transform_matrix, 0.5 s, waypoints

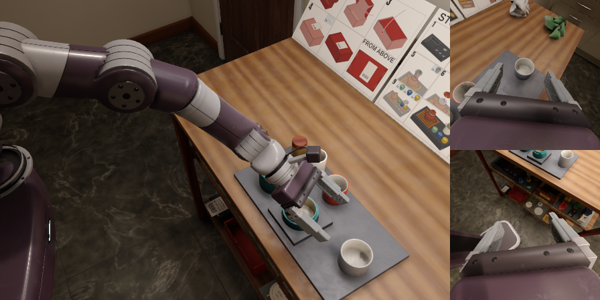R 265 -227 222, 41 60 -69, 88 -47 11, 94. L 654 51 145, 59 -57 -57, -70 -71 -1, 87. Camera 419 -311 832, 7 65 -76, 98 -20 -8
right matrix: 0.254 0.877 0.408 0.265 0.646 -0.468 0.603 -0.227 0.720 0.110 -0.685 0.222; gripper: 0.094
left matrix: 0.405 -0.702 0.586 0.654 -0.408 -0.712 -0.572 0.051 0.818 -0.007 -0.575 0.145; gripper: 0.087

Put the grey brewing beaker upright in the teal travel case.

right matrix: 0.253 0.877 0.408 0.265 0.646 -0.467 0.604 -0.227 0.720 0.111 -0.685 0.222
left matrix: 0.403 -0.697 0.592 0.698 -0.405 -0.717 -0.568 0.010 0.820 -0.011 -0.572 0.123
